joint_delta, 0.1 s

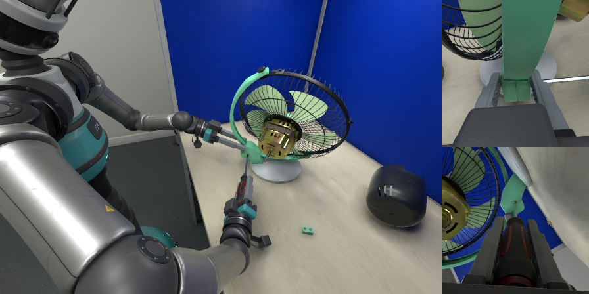R joints 75 56 -128 90 -127 -50 145, 442 -117 60, 49 87 -6, -58 27 -77, 30. L joints 18 33 -40 118 6 -43 33, 496 39 90, 84 -41 -35, -44 -90 0, 38. Torso joints 157. Camera 256 -515 507, 22 78 -58, 95 -30 -3

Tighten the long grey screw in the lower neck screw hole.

R508489496506513508549470 L500496492503501501497488
